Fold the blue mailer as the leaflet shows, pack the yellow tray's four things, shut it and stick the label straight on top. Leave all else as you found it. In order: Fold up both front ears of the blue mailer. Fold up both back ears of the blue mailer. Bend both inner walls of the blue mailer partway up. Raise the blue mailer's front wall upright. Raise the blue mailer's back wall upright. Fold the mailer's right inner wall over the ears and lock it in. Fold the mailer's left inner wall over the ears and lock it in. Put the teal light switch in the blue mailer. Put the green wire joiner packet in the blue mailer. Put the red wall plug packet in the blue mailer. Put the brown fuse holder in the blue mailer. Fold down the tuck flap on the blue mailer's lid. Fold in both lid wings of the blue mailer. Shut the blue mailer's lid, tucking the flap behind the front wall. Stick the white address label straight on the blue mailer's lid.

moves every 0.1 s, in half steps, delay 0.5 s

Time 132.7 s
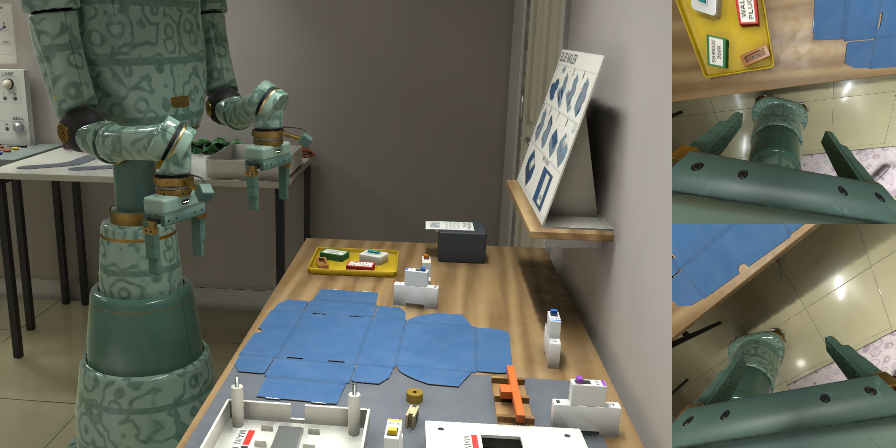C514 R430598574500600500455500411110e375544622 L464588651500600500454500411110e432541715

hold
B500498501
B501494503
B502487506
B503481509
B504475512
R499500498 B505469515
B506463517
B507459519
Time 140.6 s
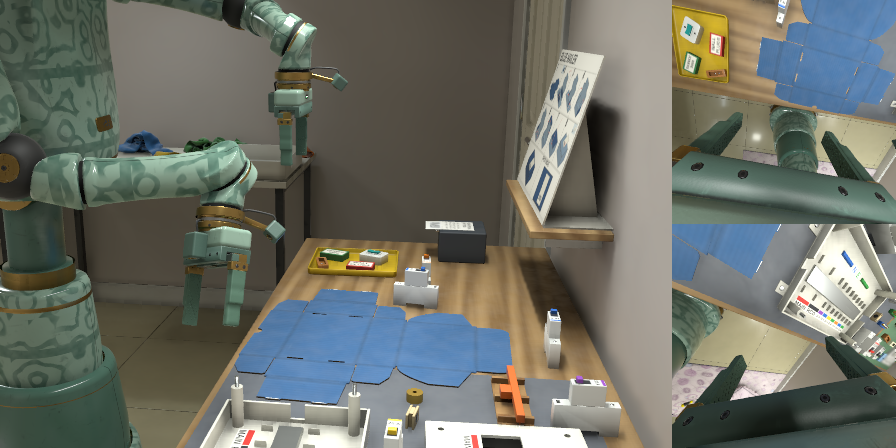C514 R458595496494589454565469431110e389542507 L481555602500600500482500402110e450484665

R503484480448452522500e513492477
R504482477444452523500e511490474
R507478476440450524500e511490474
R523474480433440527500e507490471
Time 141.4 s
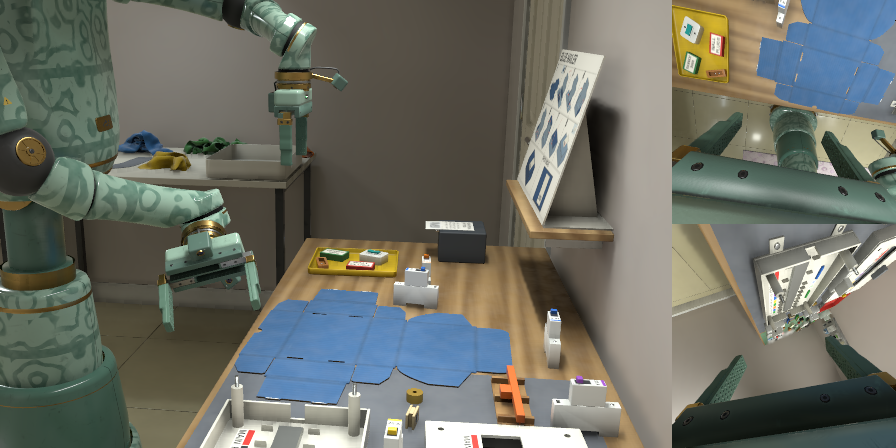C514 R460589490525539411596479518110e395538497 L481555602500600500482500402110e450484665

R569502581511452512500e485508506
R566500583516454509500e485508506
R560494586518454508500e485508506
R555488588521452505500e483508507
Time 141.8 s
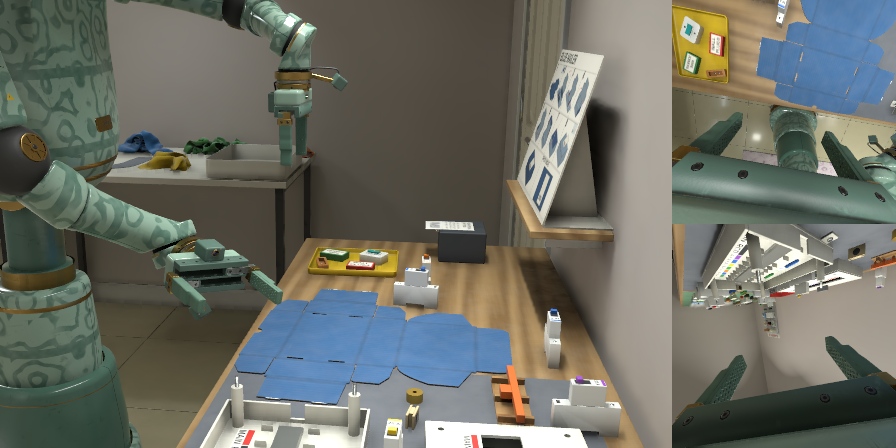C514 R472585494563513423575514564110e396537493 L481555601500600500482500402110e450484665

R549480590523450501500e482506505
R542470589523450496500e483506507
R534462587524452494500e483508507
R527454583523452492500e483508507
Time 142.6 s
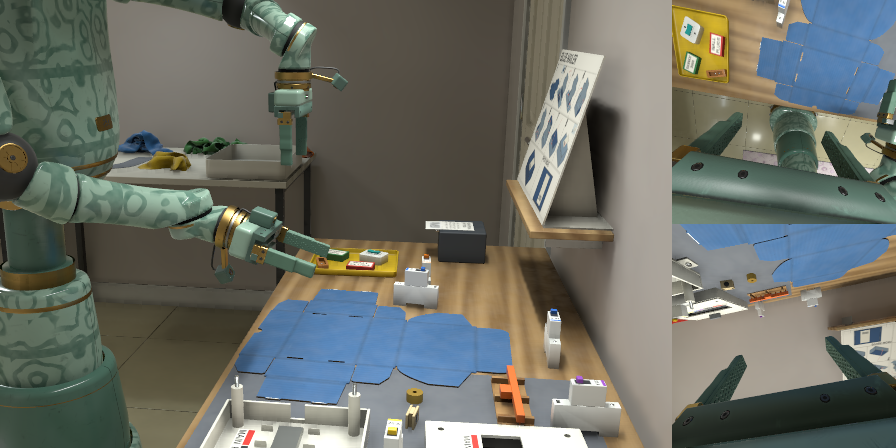C514 R496580531595529489511503599110e390540496 L481555602500600500482500402110e449484665

R492392561513448470500
R484378563507444467500
R474366569500438462500
R461358574489430458500e558470468
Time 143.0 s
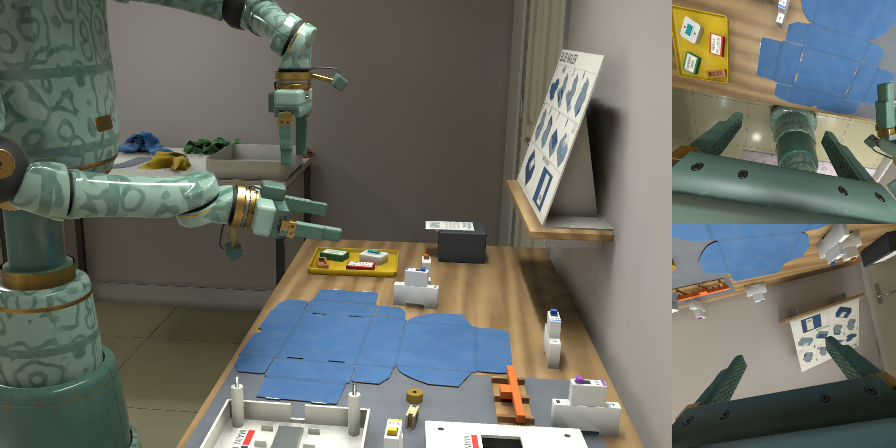C514 R500568548594519527475489596110e387541497 L481555602500600500482500402110e450484665

R444366576477426458500
R430394563466426459500
R424424541460432465500
R426452520453440469500
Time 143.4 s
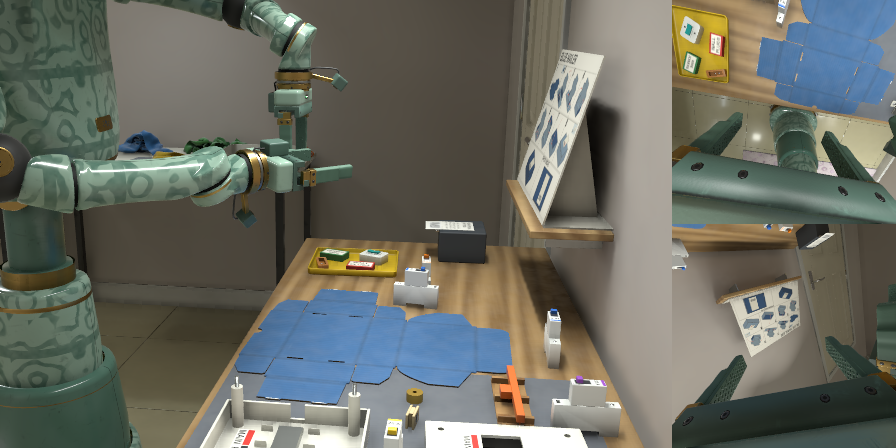C514 R497545562577497563437495577110e389540495 L481555602500600500482500402110e450484665

R432480501449446473500
R440502485445452475500
R449522473443456474500
R458542461440460473500
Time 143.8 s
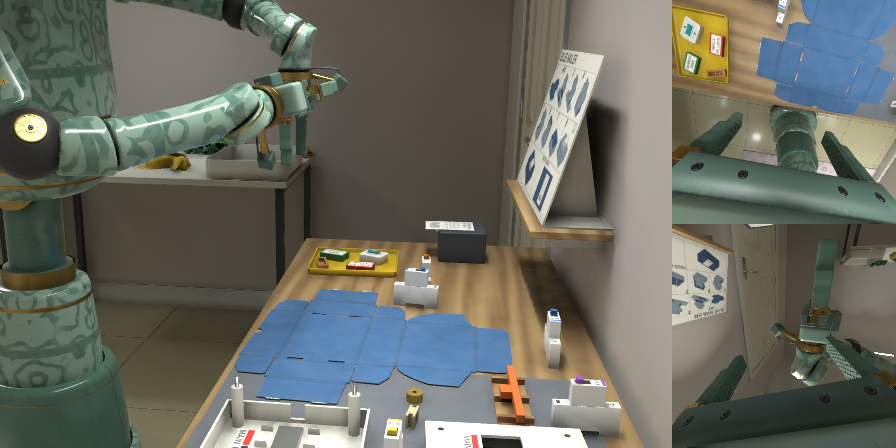C514 R484520577532498595410530531110e404531486 L481555602500600500482500402110e450484665

R467558452436464471500e536430483
R478568446437466473500e534436491
R490570444443468474500e529448498
R496568443448470476500e526452502
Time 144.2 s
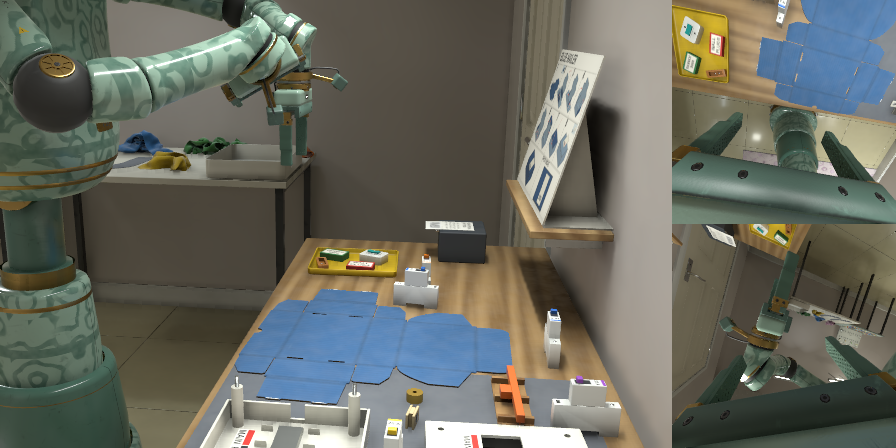C514 R470519576498534594416551480110e417514476 L481555601500600500482500402110e450484665

R502560444454472477500e521460505
R506552444457474480500e517468507
R507544446461476483500e515472508
R508536448465478485500e512476505
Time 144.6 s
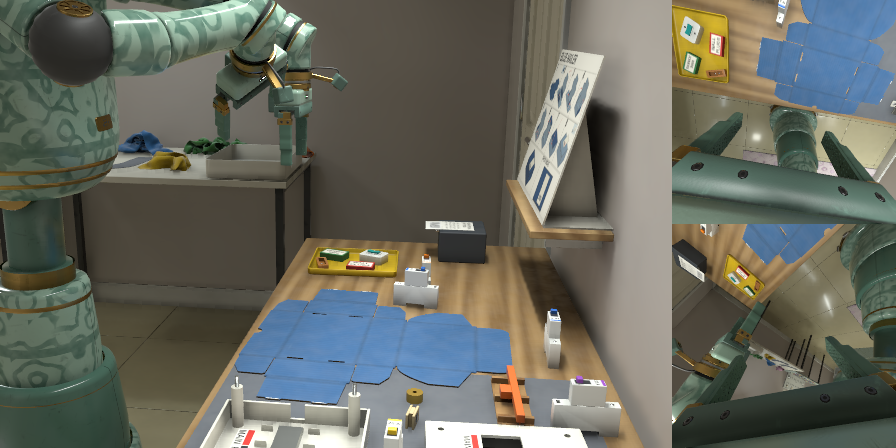C514 R464533565487574566438546436110e425500472 L481555601500600500482500402110e450484665

R512528450468480488500e512476505
R512522455474484489500e510480506
R510516460476486490500e506482503
R509512466479488491500e506486503
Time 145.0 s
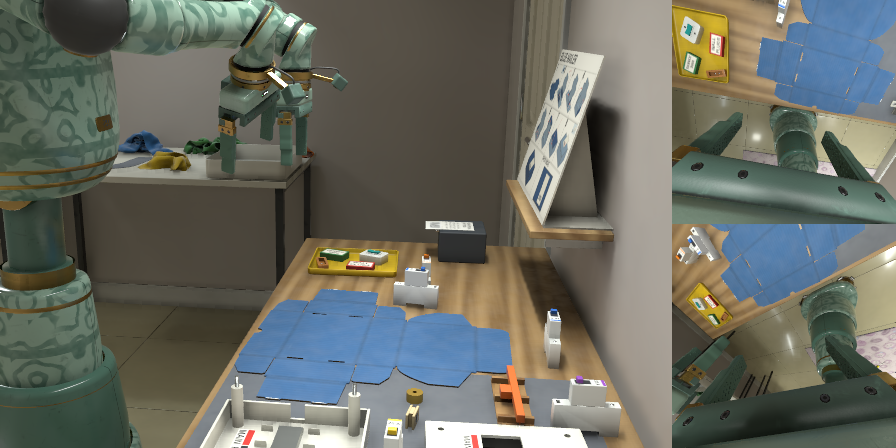C514 R465546552490593534461528412110e430491473 L481555602500600500482500402110e450484665

R506510474485492494500e504492503
R506506481489494497500e504492503
R502502487492496498500
hold
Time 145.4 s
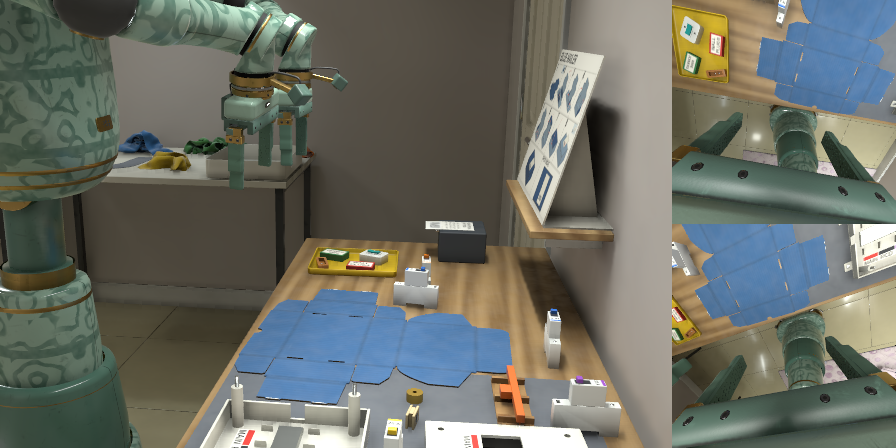C514 R468552541496599512476510404110e432487474 L481555602500600500482500402110e450484665

hold
R500498500
hold
hold
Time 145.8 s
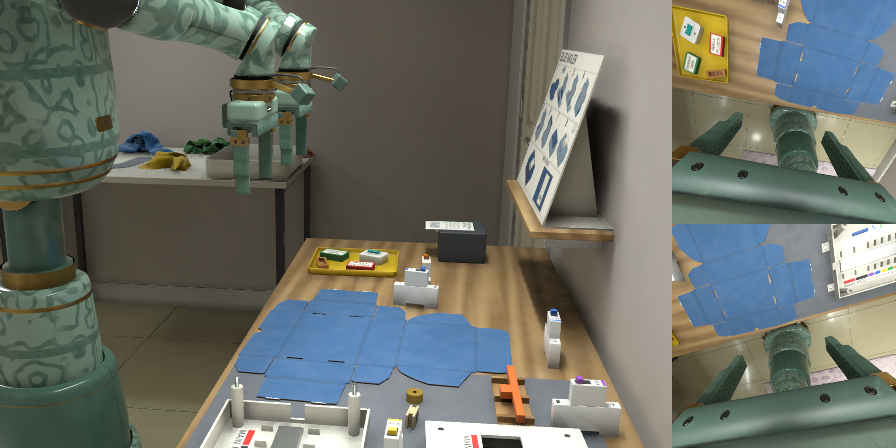C514 R469554536500600501482501402110e433484474 L481555601500600500482500402110e450484665

hold
R498498501
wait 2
R499496498500500500460 L498496501500500500460
R500482496502500499460 L500482504497500499460
R498464492506500499460 L500464509496500500460
R495448487509500500470 L500448513492500502479
R495440482511500499500 L500440516492500502500
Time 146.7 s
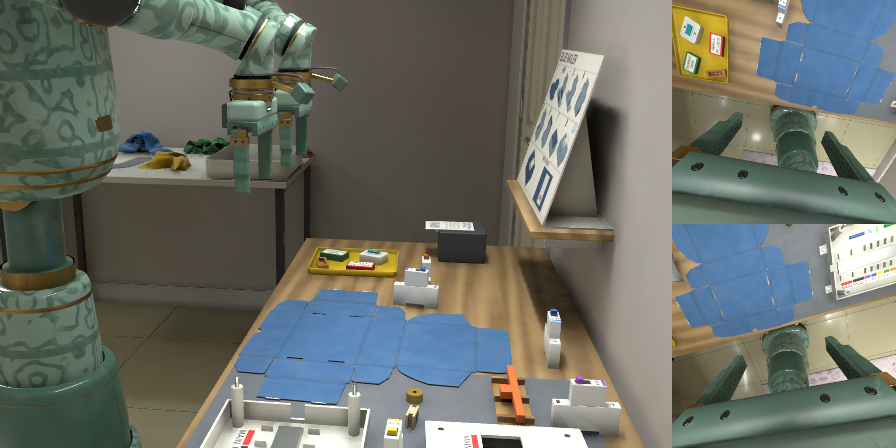C514 R469554535500600500482500402110e433484475 L481555602500600500482500402110e450484665

R497444486508500498500 L501444515492500502500
R497458490506500499500 L501456511494500501500
R500478496 L499478507
R499492498
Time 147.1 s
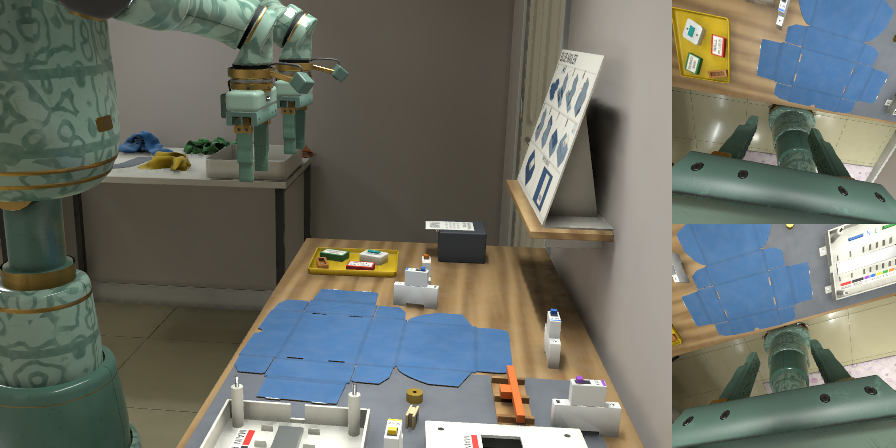C514 R469549534501600503482503402055e432482472 L481549603500600497483497402056e449482667

hold
hold
hold
hold
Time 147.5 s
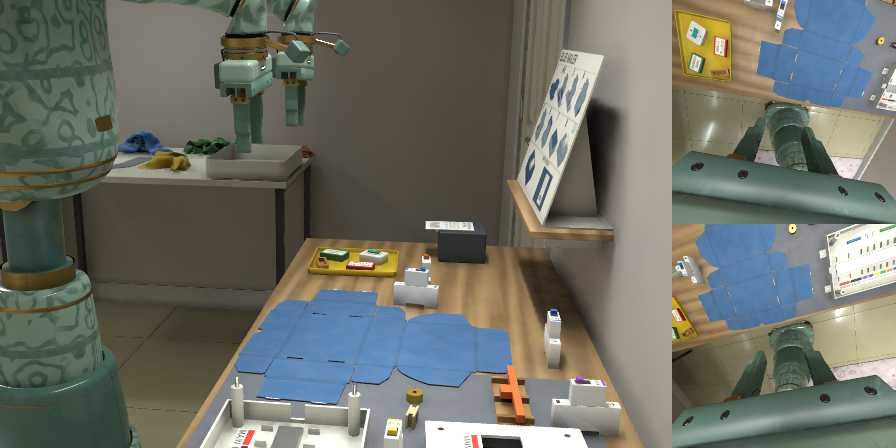C514 R468538531502600509482509402050e429476466 L481539606499600492483492402050e447476673

hold
hold
L499498498
R498500501
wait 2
R500502500 L500502500
R500508500e500506500 L500508500e499510503
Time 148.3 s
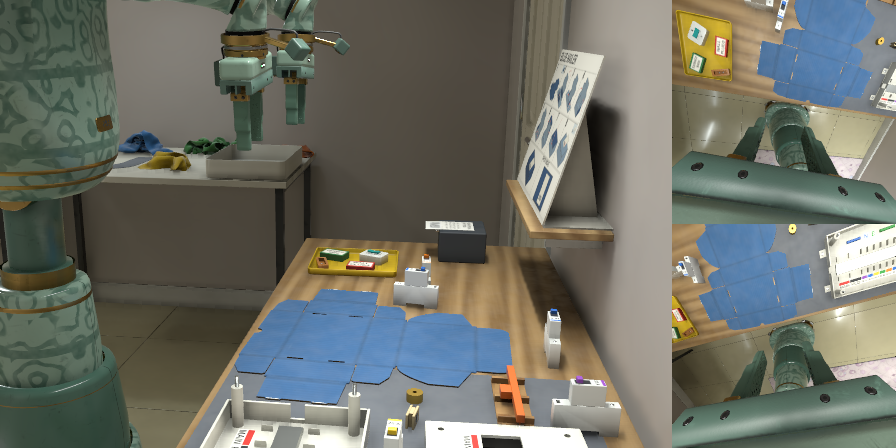C514 R468538531502600509482509402050e429475466 L481538606499600492483492402050e447476673

R500516500e502512499 L498516501e499518503
R499524498e502520499 L498524501e502524504
R497532499e504528498 L500532500e502532504
R498540501e504536498 L500540500498500501500e504540503
R500548500e504542500 L500548500e504546503
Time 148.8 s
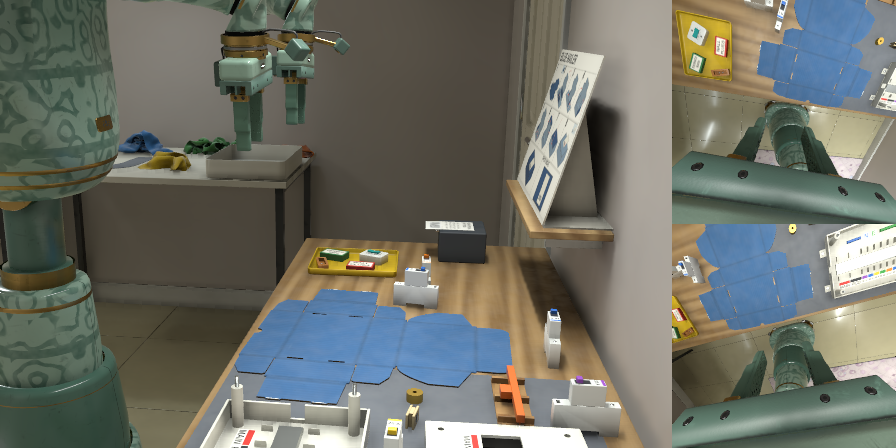C514 R468538531502600509482509402050e429476466 L481539606499600492483492402050e447476673

R500552500e504546500 L500554500e503548501
R500550500e504544500 L498552501e504546500
R500544500e506540499 L497542499e505542502
R498544501e505542497 L498542501e505544502
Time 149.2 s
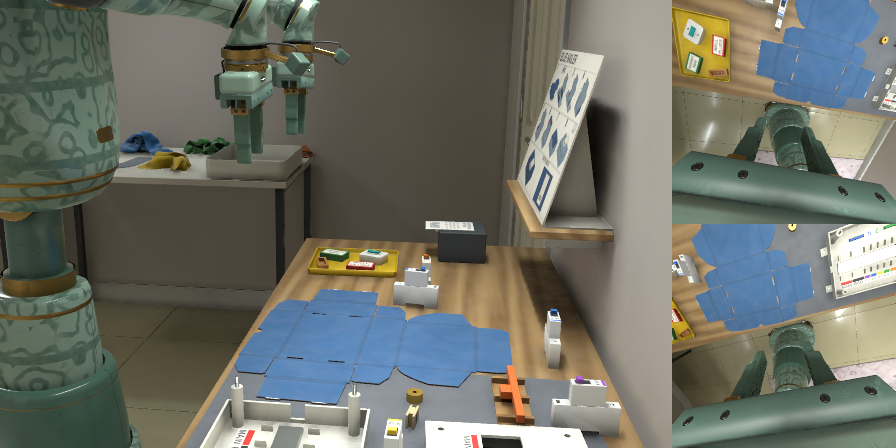C514 R468544531502600509482509402050e429480465 L481544606499600492483492402050e447482673

R498542501e505542497 L500544500e505544502
R500542500e505542497 L500544500e505544502
R500542500e505542497 L500542500e505542502
R499540498e505540497 L500538500e505540502
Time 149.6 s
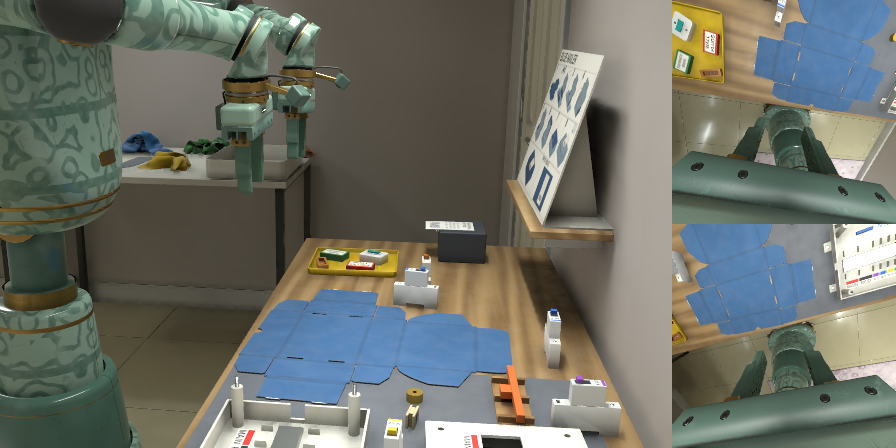C514 R468555531501600509482509402050e430490465 L481556606498600491483491402050e448492673

R499538498e505536497 L498536501e505538502
R498536501e508536498 L498536501e505538502
R498540501e508540498 L500540500e507542501
R500544500e508542498 L500544500e507544501
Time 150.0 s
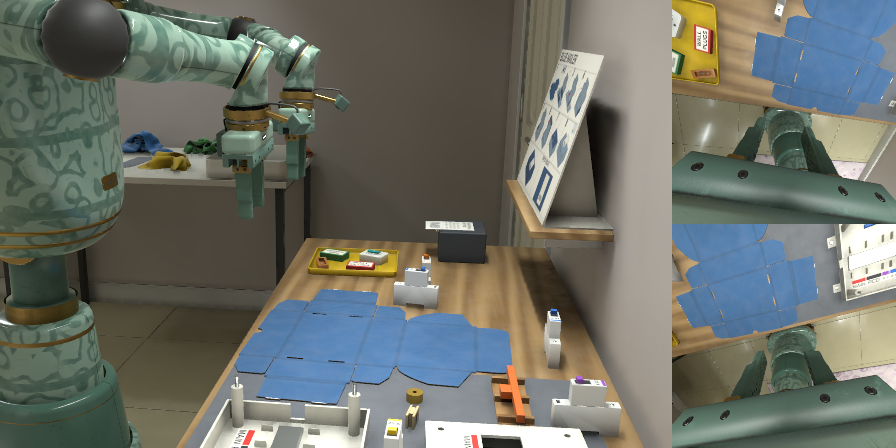C514 R468565531502600509482509402050e432499465 L481565606498600491483491402050e449502674

R500540500e508538498 L500540500e507540501
R499536498e507536496 L497536499e508538502
R499536498e509538495 L497536499e508540502
R498544501e510544497 L498544501e508544502
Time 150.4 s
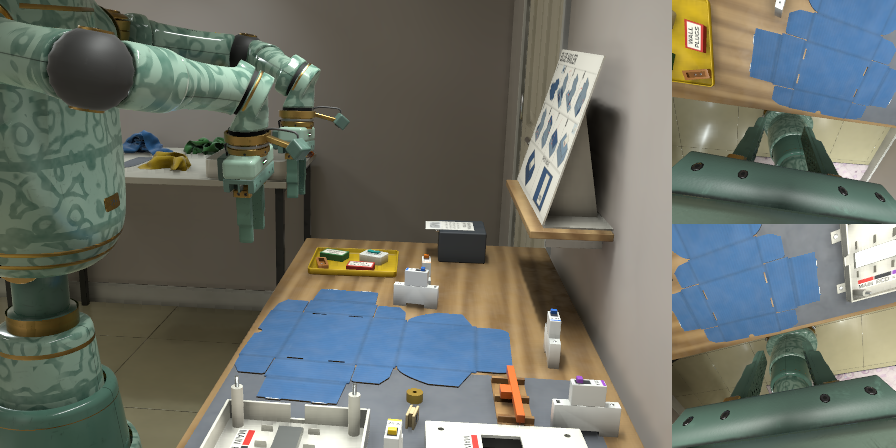C514 R468574531502600509482509402050e433508464 L481574606499600491483491402050e450510675

R498542501e510542497 L500544500e508544502
R500542500e510540497 L500542500e508544502
R500538500e510538497 L498538501e508540502
R498536501e510538497 L498536501e508538502
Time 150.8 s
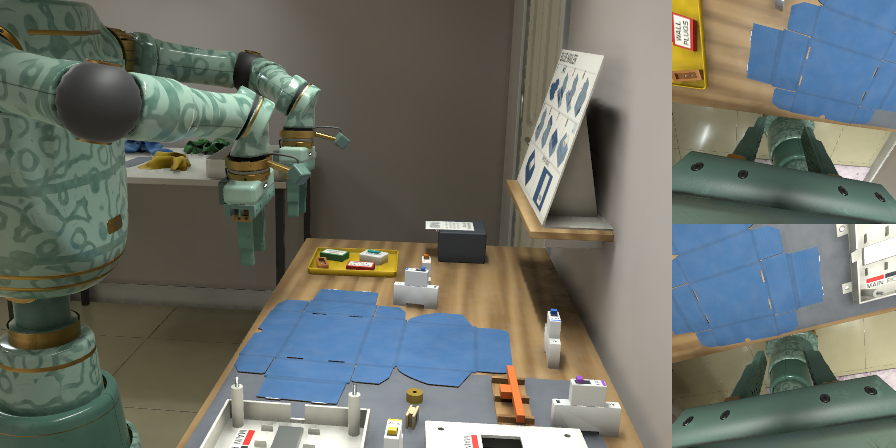C514 R469583531502600509482509402050e434516463 L481583606499600491483491402050e451519675

R498538501e510536497 L500538500e510540501
R500538500e511536496 L500538500e510540501
R500536500e511536496 L500536500e511540503
R497532499e511534494 L498530501e511536503
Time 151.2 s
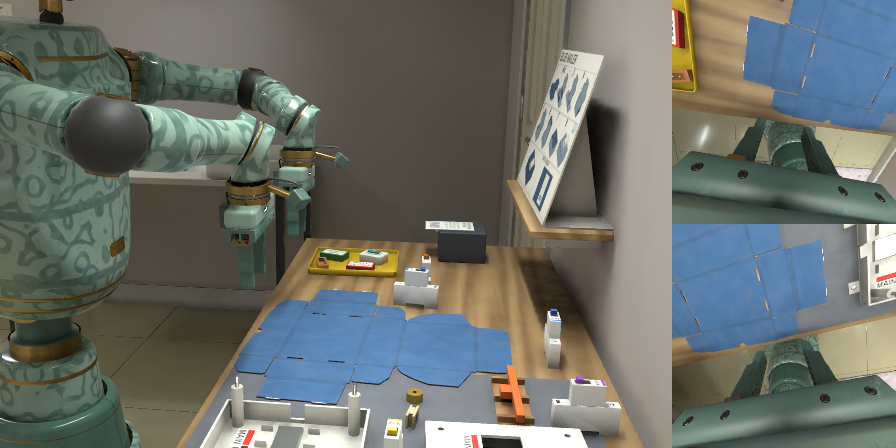C514 R469592531502600509482509402050e436525462 L481593606498600491483491402050e453529676

R497526499e511530494 L498524501e509532504
R498516501e508518498 L497516499e508522502
Re504506500 L497508499
hold
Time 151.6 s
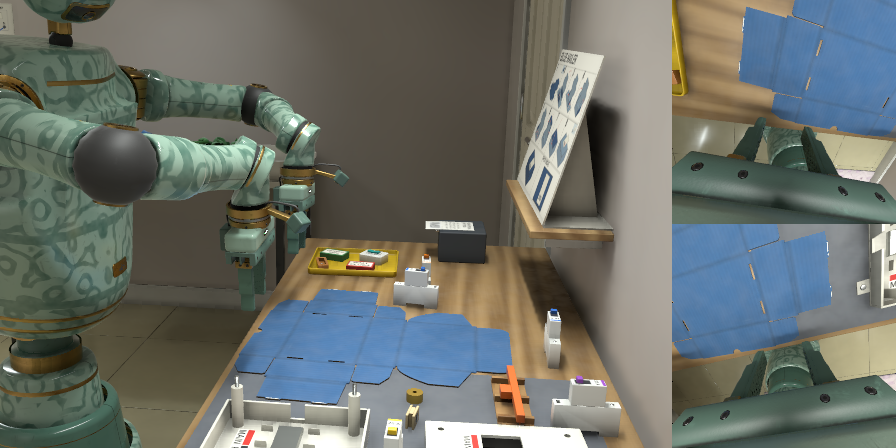C514 R469601531502600509482509402050e439534461 L481602606498600491483491402050e455538677

hold
hold
hold
L500500500
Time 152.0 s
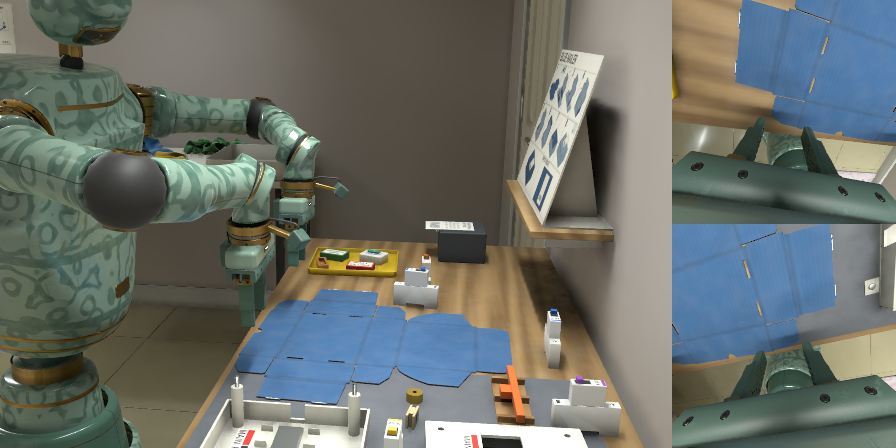C514 R468607531502600509482509402050e441540460 L481607606499600491483491402050e457545678

R499514498 L500512500
R499536498 L500536500
R500552500 L500554500
R500558500 L500558500
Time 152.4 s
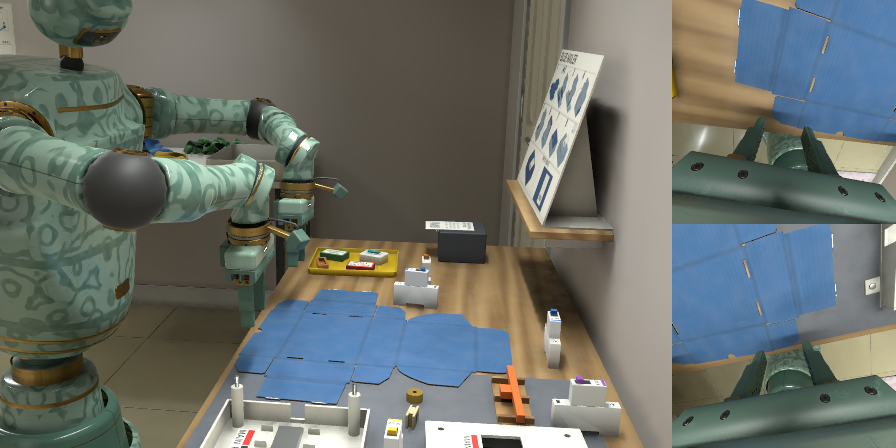C514 R468607531502600509482509402050e441540460 L481607606499600491483491402050e457545678

R500544500500498500500 L498544501
R497520499
hold
hold
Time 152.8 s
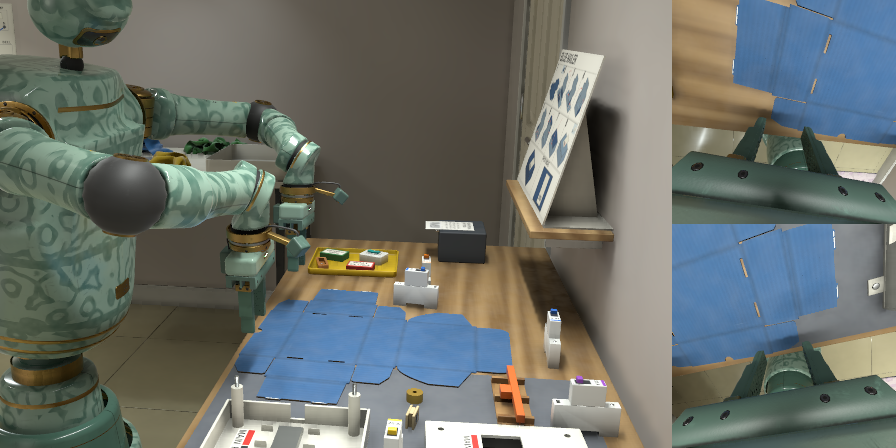C514 R468610531501600509482509402050e441542460 L481611606498600491483491402050e457547677

R500500500 L500500500
R500508500 L499508498502500499500
R497522499497500499500 L498520496
R494530497 L498528496502500499500
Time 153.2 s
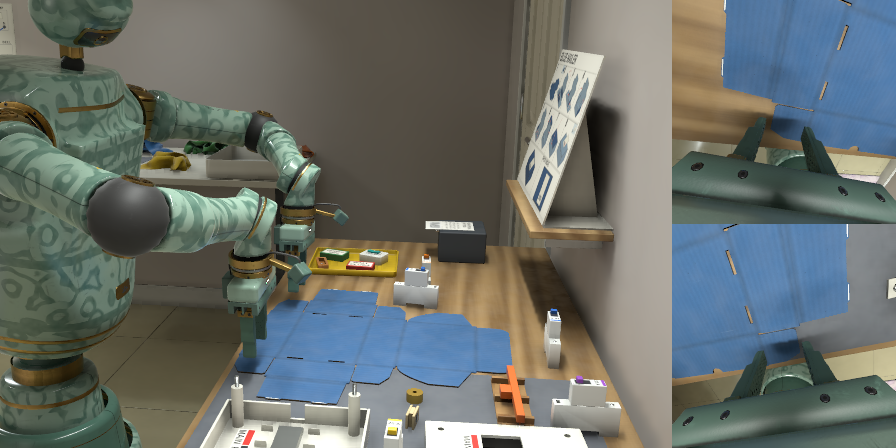C514 R469619531501600509483509402050e441548461 L481620606498600491483491402050e457552677

R495532496497500499500 L498530496502500499500
R496530497 L498526496502500499500
R498526501498500501500 L497524499
R498516501 L497516499
